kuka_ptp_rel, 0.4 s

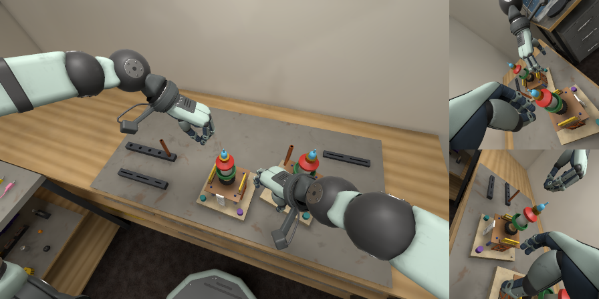R joints 141 46 58 131 41 -8 -50, 412 -95 204, 0 0 -100, 65 76 0, 59, tips 12 4 104, 20 75 105, 5 75 105, -8 34 56. L joints 156 21 22 102 -9 -45 -60, 470 89 282, 0 0 -100, -24 97 0, 0, tips 13 -35 104, 20 -46 105, 6 -45 105, -8 -34 54. Torso joints 680. Base. Camera 219 -87 675, 50 23 -83, 32 -94 -7

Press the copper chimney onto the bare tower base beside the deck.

R: GRIP(59.2)
L: PTP_REL {A1 -6.32, A2 3.26, A3 -6.50, A4 -6.89, A5 -5.28, A6 -8.87, A7 -13.33}
L: GRIP(8.0)
L: SET_thumb({thumb_x 0.1, thumb_y 2.8, thumb_z -0.2})
L: SET_index({index_x 0.0, index_y -3.8, index_z -0.5})
L: SET_middle({middle_x 0.1, middle_y -4.2, middle_z 0.0})
